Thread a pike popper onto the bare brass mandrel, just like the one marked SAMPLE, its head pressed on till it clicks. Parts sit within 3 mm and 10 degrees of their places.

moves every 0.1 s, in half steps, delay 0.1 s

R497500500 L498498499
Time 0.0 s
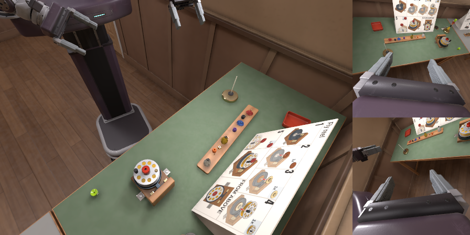C553 R428589401584554498470543415094e377490404 L517591429532560427409499459094e478490472

B504501500
R498498499 B515505500
B530510500
B542513500
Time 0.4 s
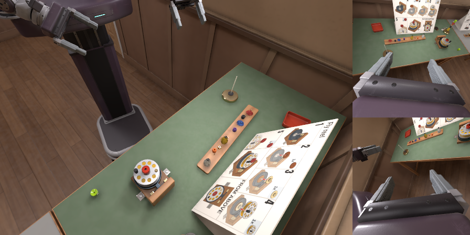C553 R432588398584553497470543415094e382490399 L520590426533560427409499458094e483490467

B550515500
B553517500
B552517500
L494496508 B546514500
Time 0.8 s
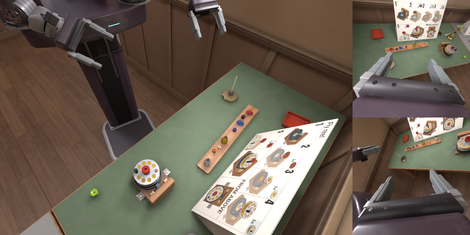C553 R451589379584554498470543415094e398490383 L539591407532561427409499459094e500490450

B535511500
B522507500
hold
hold
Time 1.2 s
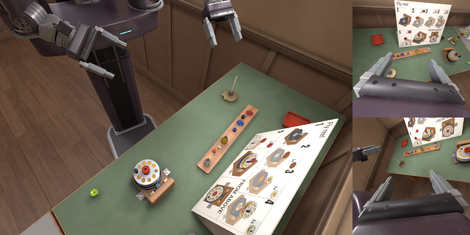C553 R459589371584554498470543415094e406489375 L547591399532561427409498459094e507490443

hold
hold
hold
hold
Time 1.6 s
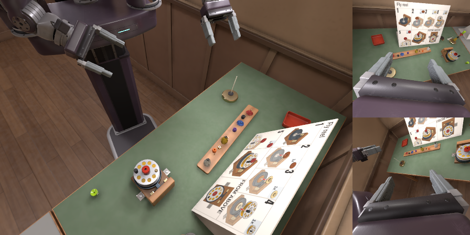C553 R457589372584554498470543415094e406490375 L546591400532560427409499458094e508490443

R501500498
hold
hold
hold
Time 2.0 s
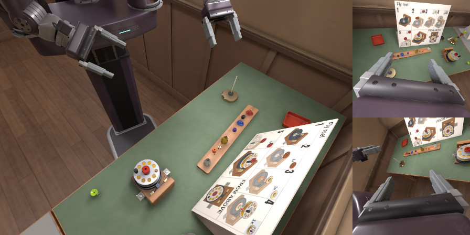C553 R458589372584554498470543415094e406490375 L546591400532560427409499459094e508490442

L500508490
L501522476502500501500
L503540457504502501500
L506556441504502501500
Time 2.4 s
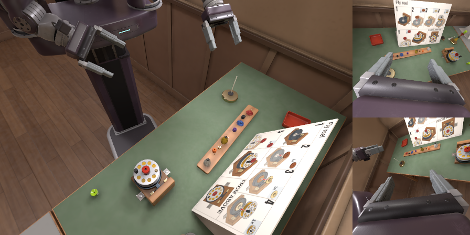C553 R458589372584554497470543415094e406490375 L547596395531561428409499459094e511494439

L507564432504500501500
L507568429506500499484
L504570430506502499500
L504570430506502502481
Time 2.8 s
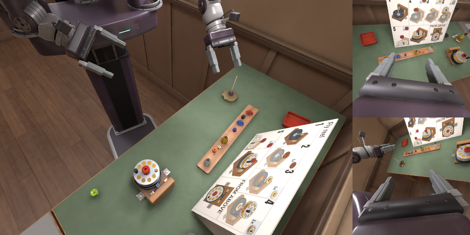C553 R458589372584554497470543415094e406490375 L549611379530564429408499460078e518506425

L505570428506500502500
L505570428506500499483
L505570428506502499500
L507570429506502499488
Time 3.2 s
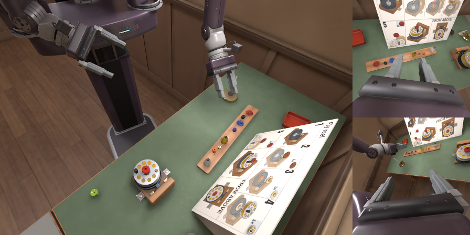C553 R458589372584554497470543415094e406490375 L550627363528568432408500461044e521521411

L507570429504500501500
L506570431504500501500
L505568435506502499500
L503564444506502499500
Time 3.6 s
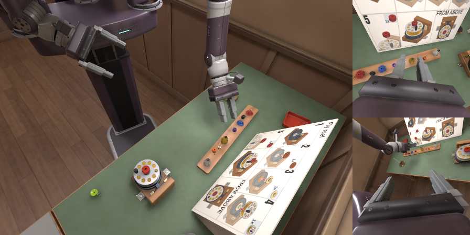C553 R458589372584554497470543415094e406490375 L552643347527570434407500463032e522536399

L501550463
L500532480502500501500
L501514493
hold
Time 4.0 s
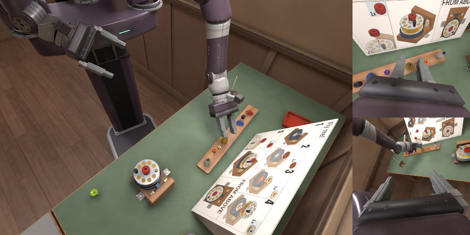C553 R458589372584554498470543415094e406490375 L553651341526572435407500463032e521544395

hold
hold
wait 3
L498496503
hold
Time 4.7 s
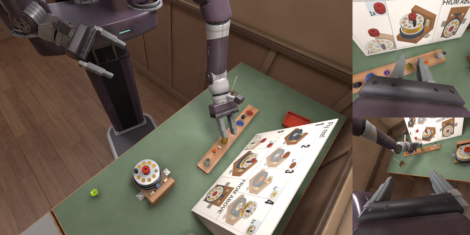C553 R458589372584554498470543415094e406490375 L553651341526572435407500463032e521544395

hold
L497498500
hold
L497502500
L497512500
L496522499
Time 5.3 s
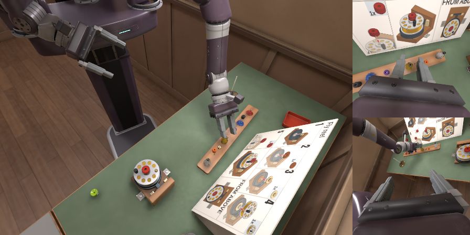C553 R458589372584554498470543415094e406490375 L552652341526572435407500463032e521546394

L496530499498498499500
L497532500
L499528502
L499518502
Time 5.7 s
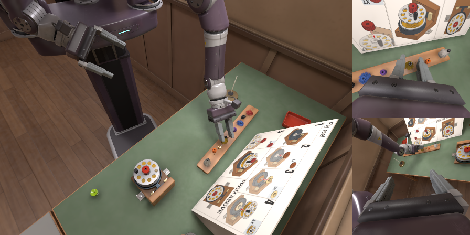C553 R458589372584554498470543415094e406490375 L552659341527571435407500462032e521553394

hold
hold
hold
L499498502500500500480
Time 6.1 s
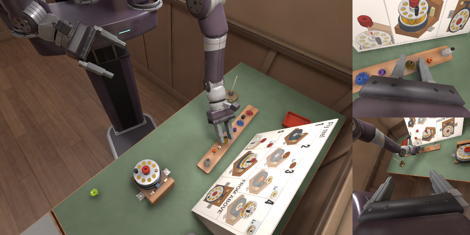C553 R458589372584554498470543415094e406490375 L552661341527571435407500462032e521554394

hold
hold
L497498500
hold
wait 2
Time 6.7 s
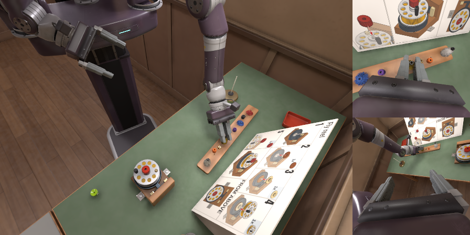C553 R458589372584554498470543415094e406490375 L552661341527571435407500462017e521554394

L499484507500498500500
L504468518500496500500
L509450540500492500500
L516440564500486500500
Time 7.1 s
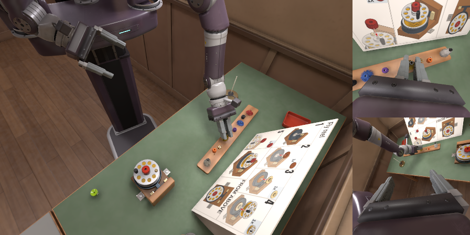C553 R458589372584554498470543415094e406490375 L553654345529571436409500459017e522547396

L521436580500484500500
L523438587500484500500
L525442591500482500500
L526446594502482501500
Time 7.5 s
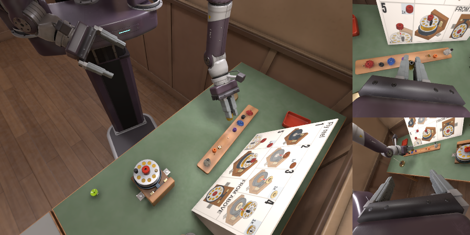C553 R458589372584554498470543415094e406490375 L559641364537571440415500448017e524533407

L527450595502482501500
L526454597500482500500
L526460599500484500500
L527466602500484500500
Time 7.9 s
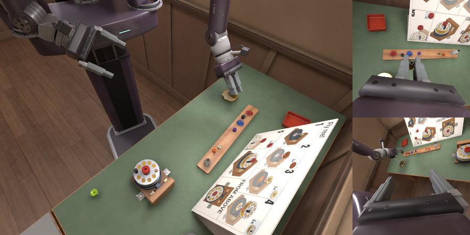C553 R458589372584554498470543415094e406490375 L565631385544571445422500438017e526522422

L528476601501482498500
L527484595501484498500
L519492573502488501500
L511498547502492501500
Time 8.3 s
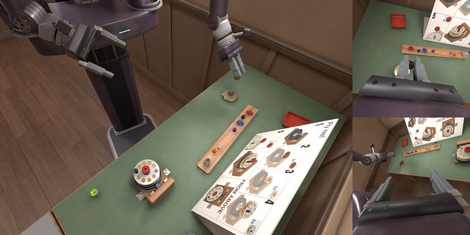C553 R458589372584554498470543415094e406490375 L570628405549572450429500430017e528518435

L506498522
L501498506
L498498499500498500500
hold
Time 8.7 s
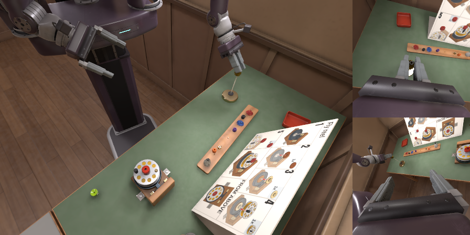C553 R458589372584554498470543415094e406490375 L571628407550572452431500428017e528518437

L497498500
hold
L499504502
L500512500
L500516500
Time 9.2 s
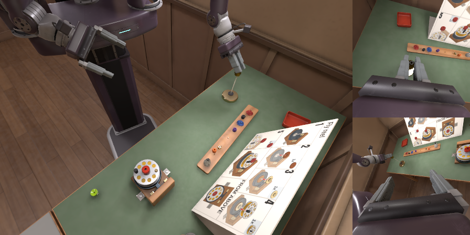C553 R458589372584554498470543415094e406490375 L572629407550572452431500428017e529520437

L498518499
L497524500
L497530500e518530499
L497540500
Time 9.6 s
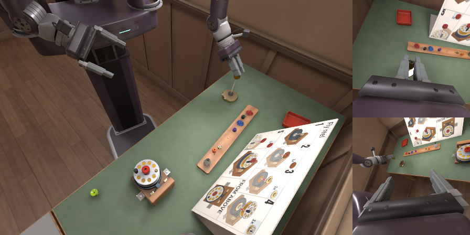C553 R458589372584554498470543415094e406490375 L572634407550572452431500428017e532525437

L497550500
L497556500
L497558500
L497556500
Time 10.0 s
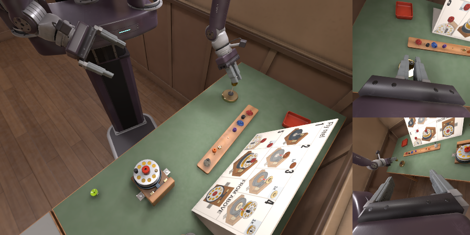C553 R458589372584554498470543415094e406490375 L572646407550572452430500428017e535537437

L497552500
L497540500
L497524500501500498515
L497508500
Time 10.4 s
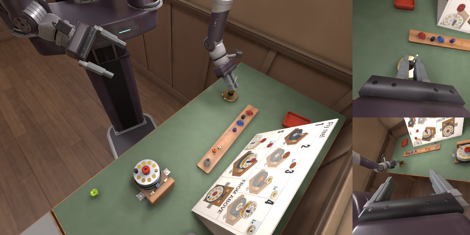C553 R458589372584554498470543415094e406490375 L572656407550572452430500428017e536547436

hold
hold
hold
hold
L502488497
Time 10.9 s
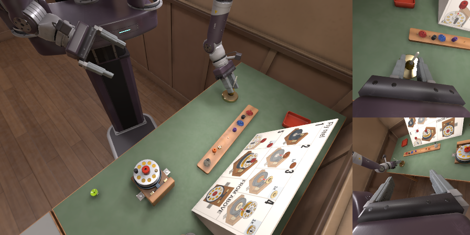C553 R458589372584554498470543415094e406490375 L572657407550572452430501428032e536547436

L507474491500502500500
L520456478
L531444463500504500500
L536442447500506500500
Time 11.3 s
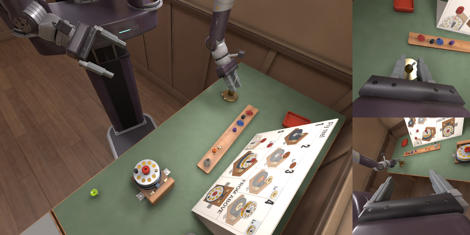C553 R458589372584554498470543415094e406490375 L575650404550572451430501429032e536539433

L536448434500506500497
L525468428500504500500
L511492427500504500497
L497522429500506500500
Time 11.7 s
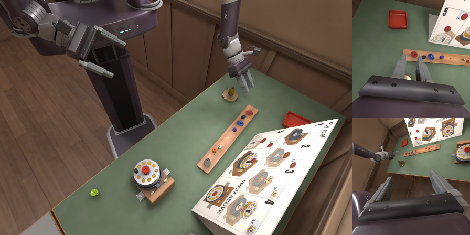C553 R458589372584554498470543415094e406490375 L582642389548572450427501432025e535534423

L490544431498506499500
L487560442498504499500
L485564455498504499500
L487552475500504500500
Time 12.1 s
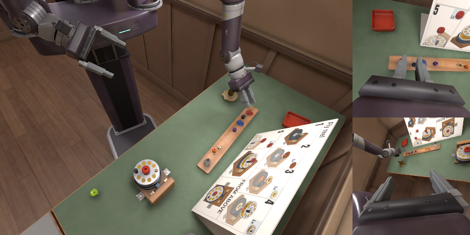C553 R458589372584554498470543415094e406490375 L580653375546572448425500434025e534547414

L493532489
L496514499
hold
hold
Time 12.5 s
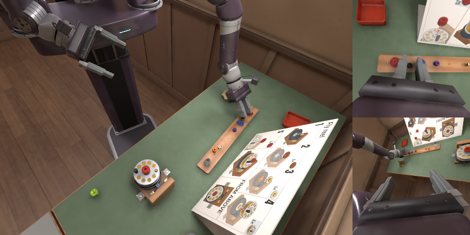C553 R458589372584554498470543415094e406490375 L579659372545572447424500435025e534552413

hold
L497506500498502499500
L497512500
L496516502
